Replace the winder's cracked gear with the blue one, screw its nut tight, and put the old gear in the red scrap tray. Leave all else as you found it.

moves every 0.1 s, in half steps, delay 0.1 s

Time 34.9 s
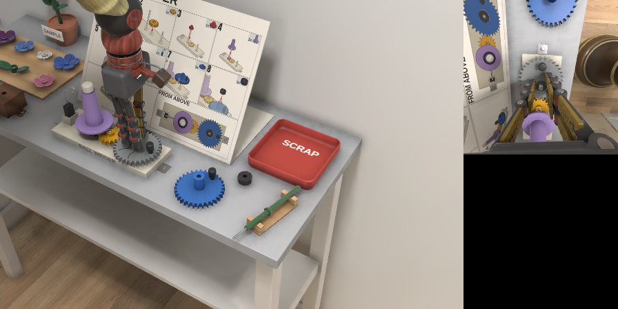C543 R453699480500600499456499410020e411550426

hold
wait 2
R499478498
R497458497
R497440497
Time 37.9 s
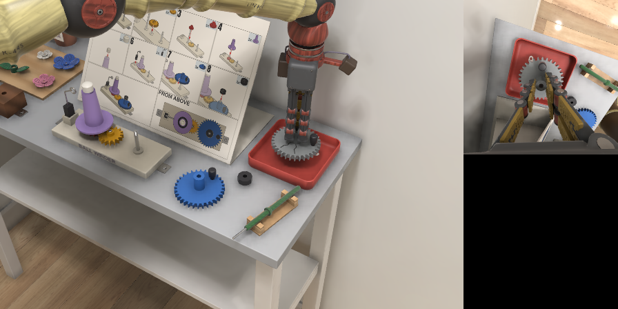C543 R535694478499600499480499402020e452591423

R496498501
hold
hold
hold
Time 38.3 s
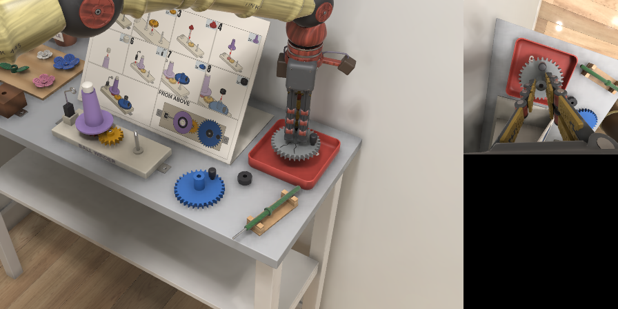C543 R535694478500600499480499402020e452591423

R495492496
hold
R495494496
hold
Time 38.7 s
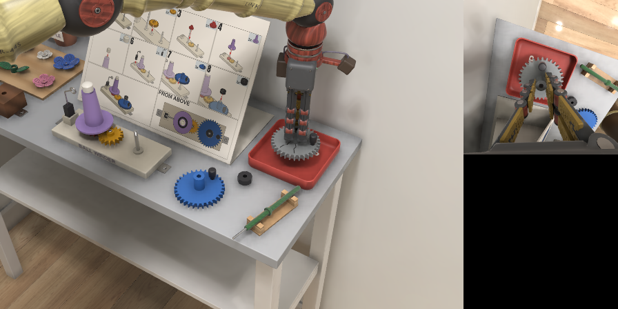C543 R535694478500600499480499402020e451590423

hold
hold
R496518499
R496540499
R494550498
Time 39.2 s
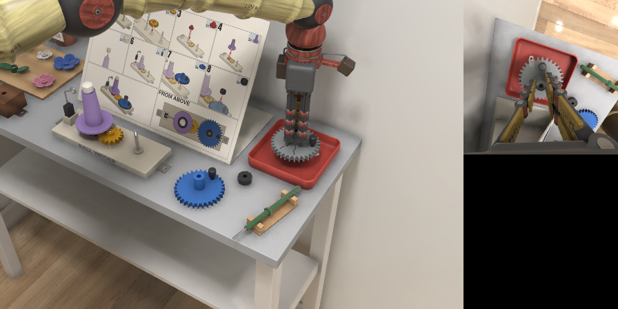C543 R535697478499600499480499402020e452591423

R498534499501500498519
R496514499
R495502496
hold
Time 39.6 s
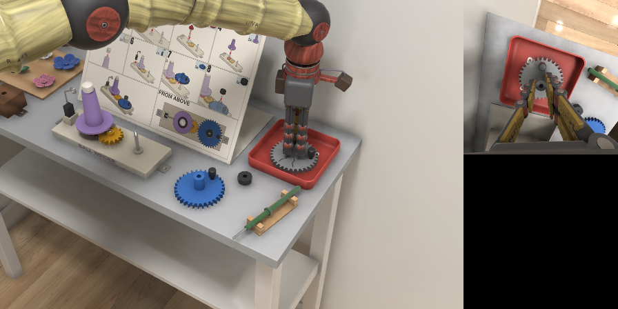C543 R535704478500600499480499402020e452596424

hold
hold
hold
hold
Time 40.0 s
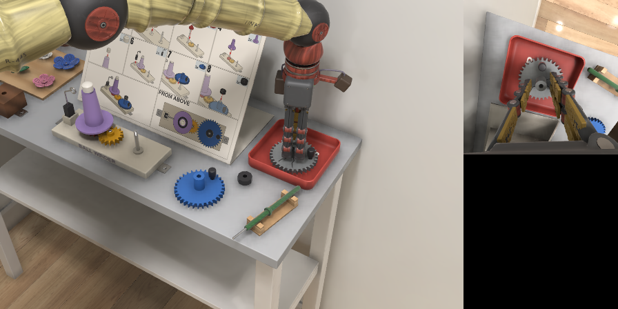C543 R535704478500600499480499402039e452596424

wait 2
R496472499
R493450496500500500503
R476432489500498500500
R451440476500494500500
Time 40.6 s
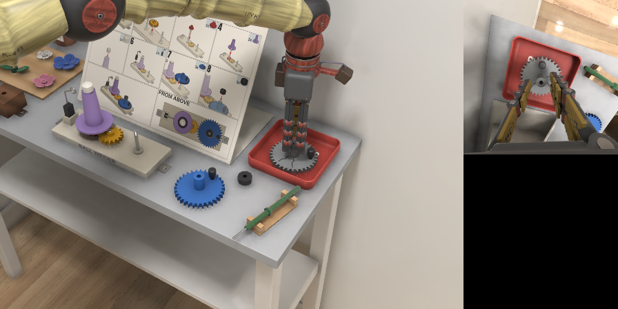C543 R533697477500600499480499402039e451589423

R425454464500490500500
R404470456500488500500
R395484452499488502500
R395488452499488502500
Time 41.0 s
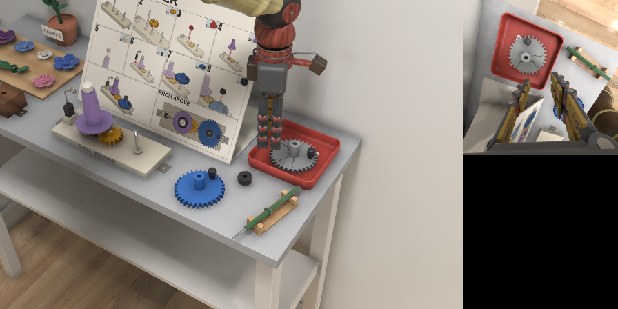C543 R518690471501600500486500401042e443572419

R398492450498488501500
R398494450498488501500
R399500453499488502500
R408506457499488502500
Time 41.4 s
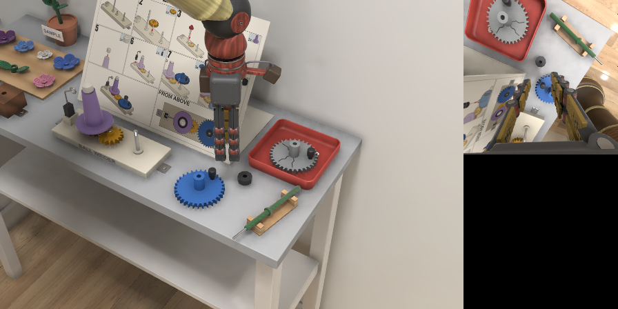C543 R498690461501600500495500400042e432555414

R432516468499490502500
R460524480499492502500
R484518491
hold
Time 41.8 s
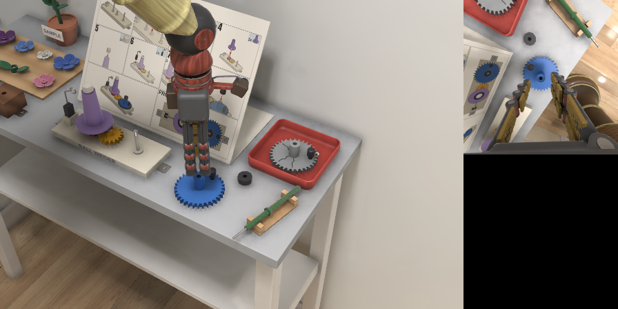C543 R486694455500600500502500400042e426550411

hold
hold
R494522498499492502497
R496548501498486501500
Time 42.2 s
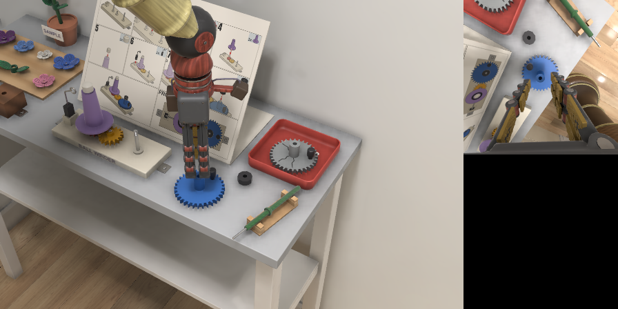C543 R486695455500600500504500400042e427551412

R496556499498488499500
R499538502
R496516499
hold
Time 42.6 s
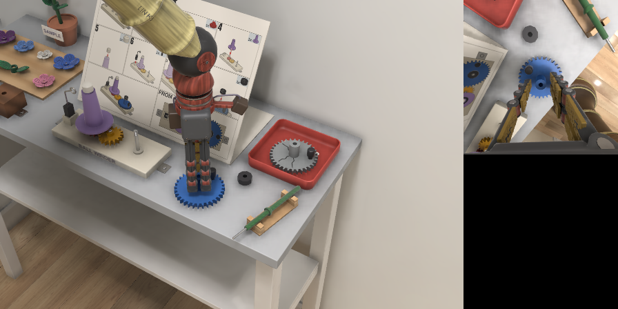C543 R486705456500600499509499400039e429556414

hold
R499496498500500500474
hold
hold
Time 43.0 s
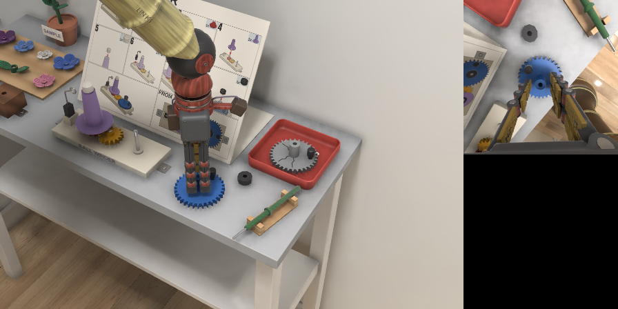C543 R485705455500600499509499400039e430557414

hold
hold
hold
hold
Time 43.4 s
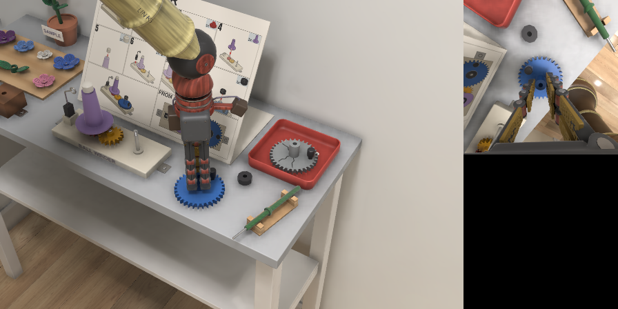C543 R485705455500600499509499400021e430557414

R498498499
hold
hold
R498498499500500500490
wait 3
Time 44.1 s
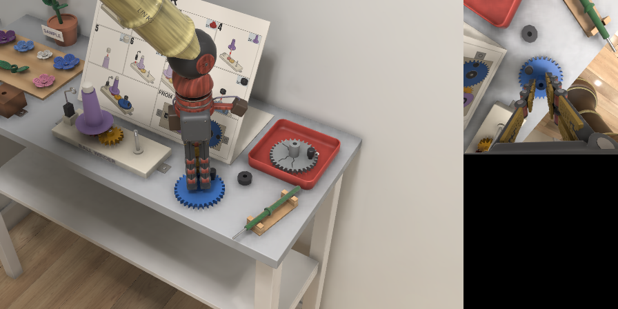C543 R485705455500600499509499400020e430557414

hold
hold
hold
R496468499
R496438501
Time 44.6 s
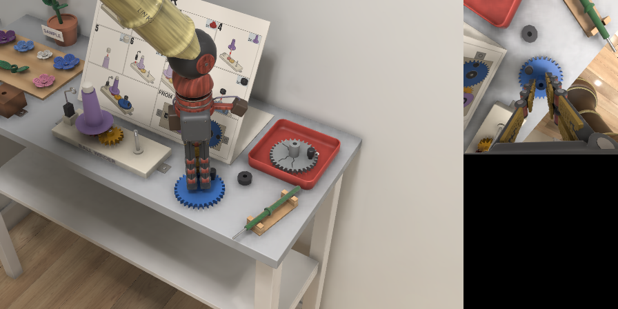C543 R485705455500600499509499400020e429556414

R490408507
R473402515500498500500
R446416537500496500500
R422438557
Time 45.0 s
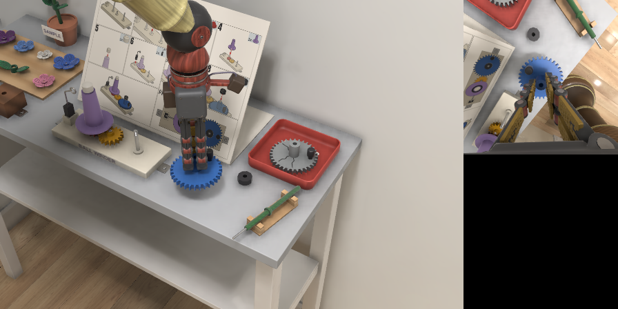C543 R482688458500600499510499400020e420545411

R406462567499496502500
R403472570
R404486568501496502500
R412494562
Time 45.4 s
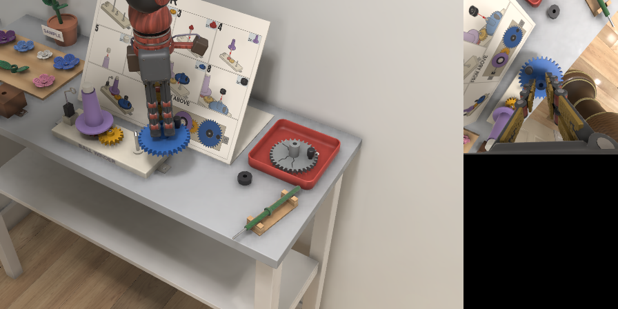C543 R464681471500600499512499401020e409540416

R434512544502496501500
R462524525
R483522508
hold
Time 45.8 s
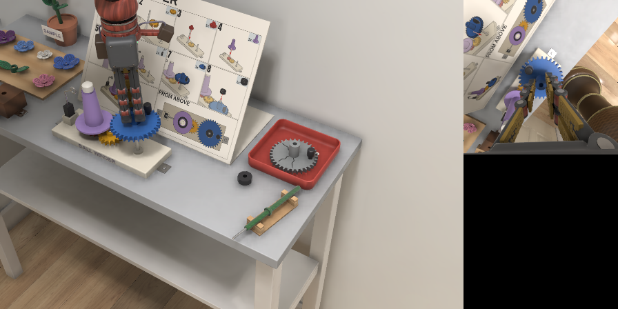C543 R453683479500600499514499401020e406541420

Re509502513
hold
hold
R500500500
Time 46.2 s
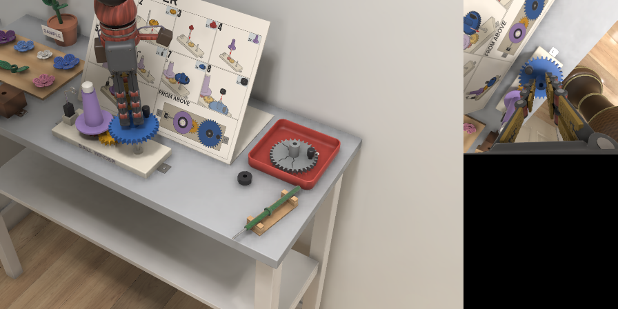C543 R452684480500600499514499401020e406541421

R500502500
R500504500
R500504500
R499506498
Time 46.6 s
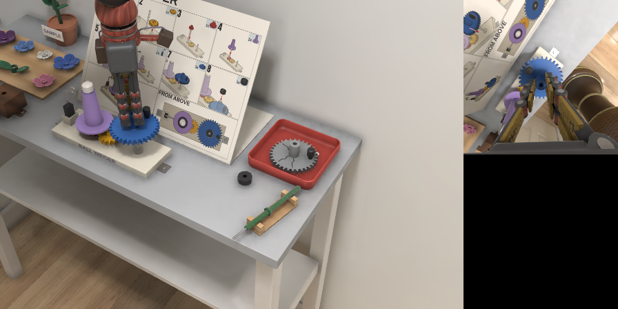C543 R453686480500600499514499401020e407542421

R499508498
hold
hold
R498496499500500500500
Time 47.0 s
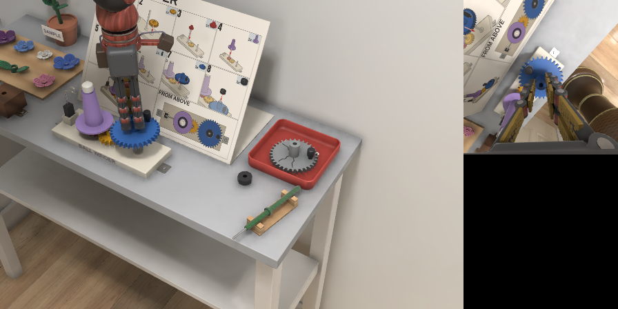C543 R453688480500600499514499401020e407543422

hold
R498500499
R501512498
R499528498
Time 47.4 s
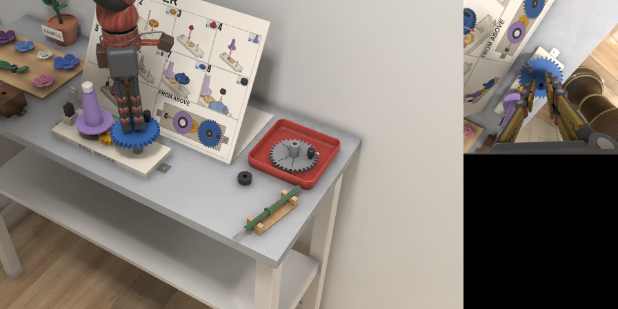C543 R453689480500600499514499401020e408544423

R499536498
R498536499
R499526498
R497520497
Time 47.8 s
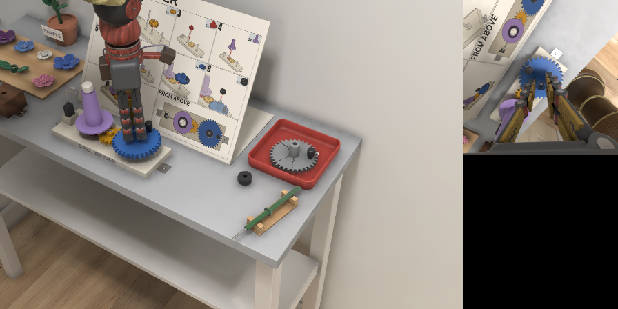C543 R453696480499600499514499401020e410547425

R497512497
R499510498500500500518
R499506498
hold
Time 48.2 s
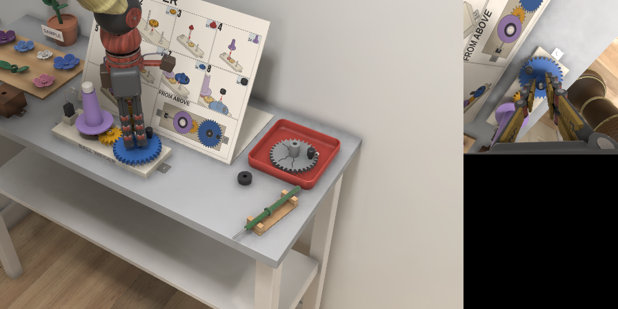C543 R453699480500600499514499401020e411550426

R498498499
hold
hold
hold
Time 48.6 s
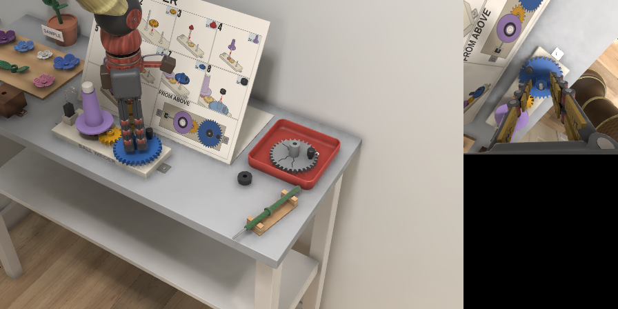C543 R453699480500600499514499401038e411550426

hold
hold
hold
R501498498
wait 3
R499476498
R499456498
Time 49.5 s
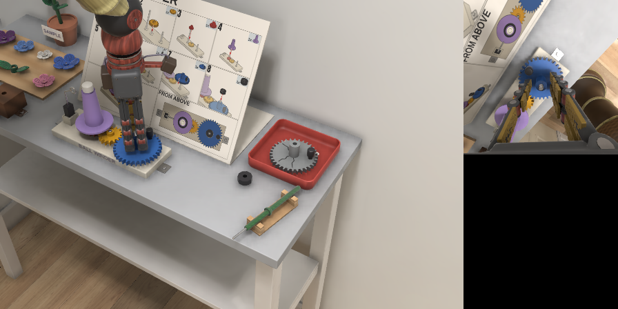C543 R453700480499600499514499401038e411550426

R500440500
R504444495500500500504
R535456487500498500500
R569472476500496500500
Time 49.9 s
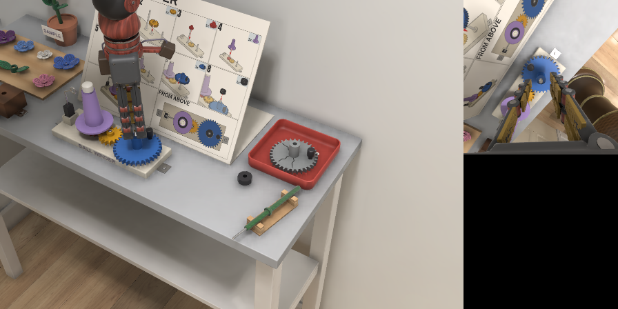C543 R453690480500600499514499401038e408545423

R592490468500492500500
R595500466500490500500
R595504466500490500500
R593504466498492499500
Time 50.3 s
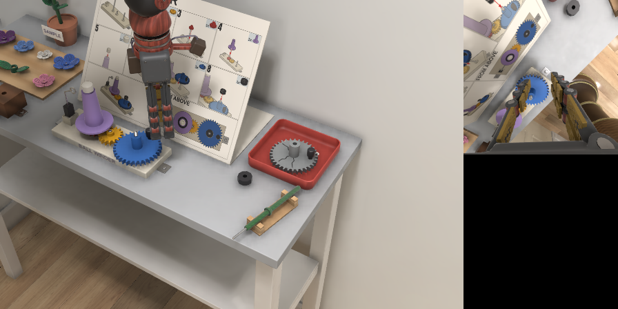C543 R470687474499600500519500402042e416546419

R593504466499490498500
R590506467501490498500
R592508468501490498500
R590514467501492498500
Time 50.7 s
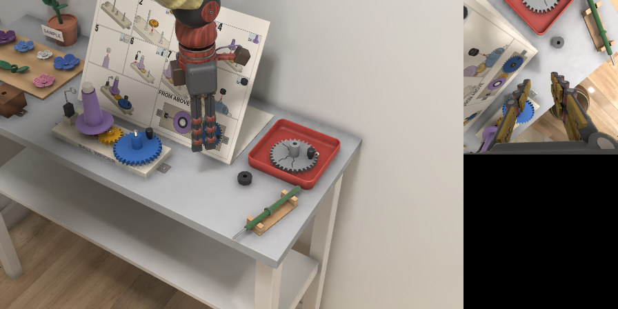C543 R489689468499600499526500403042e427552417

R581526471501492498500
R565536477501490498500
R539540486499490498500
R517534492
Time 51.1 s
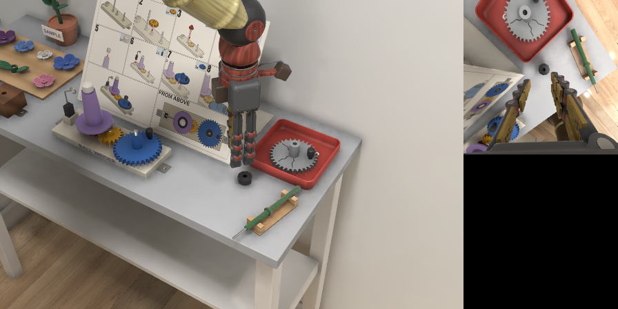C543 R506695462499600499532500405042e437562415

R501518498501498498500
R496504499501498498500
hold
hold
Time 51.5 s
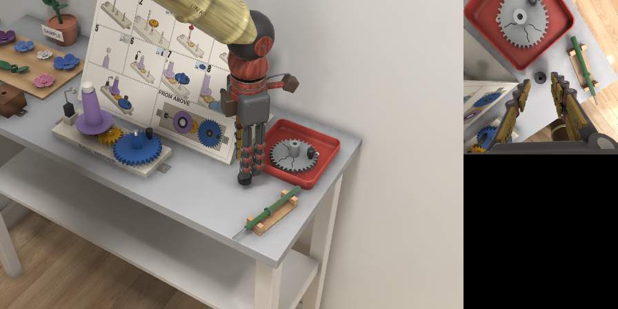C543 R509700461499600499535499406042e440565416

hold
hold
hold
R496496499
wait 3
R496520499
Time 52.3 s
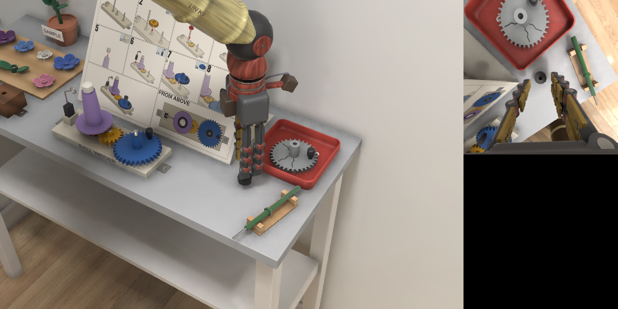C543 R509700461500600499535499406042e440565416

R496542499
R496550499
R500534500
R498514499
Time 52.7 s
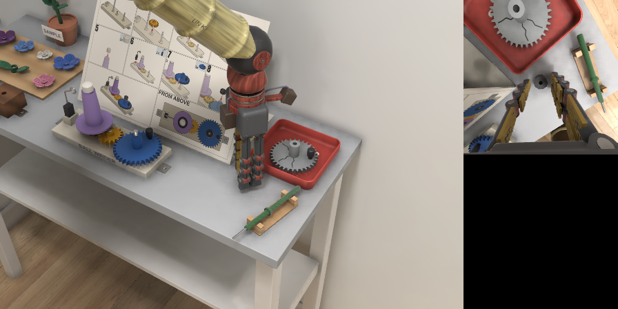C543 R509708461499600499535499406042e442570417

hold
R496494499
R496496499502500499476
R498498499
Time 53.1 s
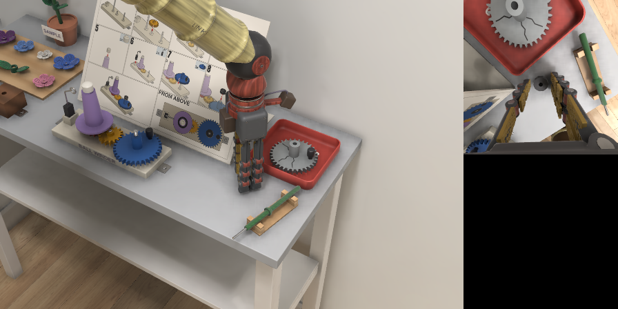C543 R508709461500600499535499406042e442571417

R498498499500500500500
hold
R498496499
hold
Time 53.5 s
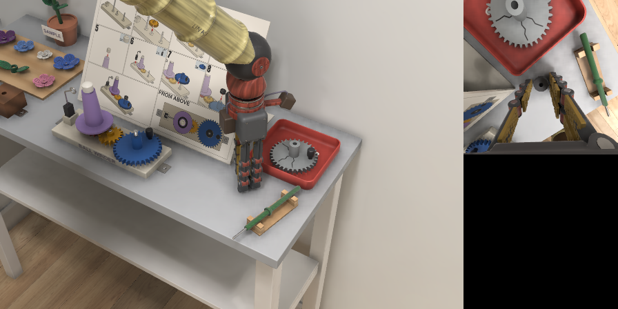C543 R508710461500600499535499406032e442571417

hold
hold
hold
hold
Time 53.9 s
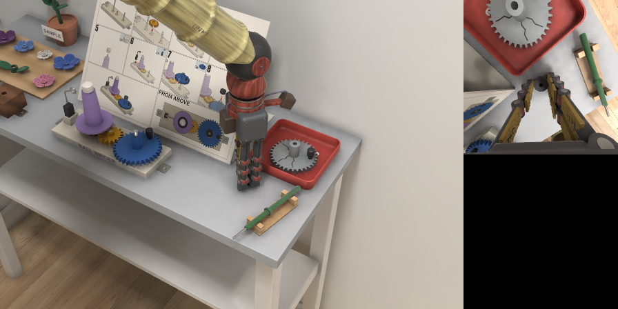C543 R508710461500600499535499406028e442571417

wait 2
R498472499
R496444499
R491416502500498500500
R476410504500494500500
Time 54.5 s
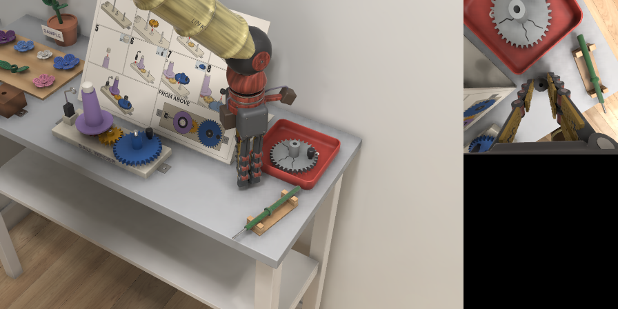C543 R508703461500600500535500406027e439565416

R450422515500488500500
R420442525500486500500
R400464532499484502500
R395474535499484502500
